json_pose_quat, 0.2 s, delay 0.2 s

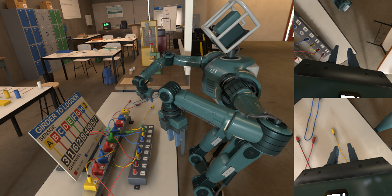R 485 -151 126, -23 -49 -84, -91 42 1, 29. L 322 405 225, -8 -6 -100, -64 77 0, 29. Base. Camera 333 968 672, 14 -90 -42, -99 -12 -6
{"right": {"position": [0.485, -0.151, 0.126], "rotation": [0.237, 0.519, -0.807, 0.149], "gripper": 0.029}, "left": {"position": [0.322, 0.405, 0.225], "rotation": [0.046, 0.339, -0.940, 0.015], "gripper": 0.029}, "base": [0.000, 0.000, 0.000]}

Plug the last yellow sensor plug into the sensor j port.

{"right": {"position": [0.490, -0.222, 0.077], "rotation": [0.333, 0.568, -0.706, 0.261]}, "left": {"position": [0.322, 0.406, 0.225]}}
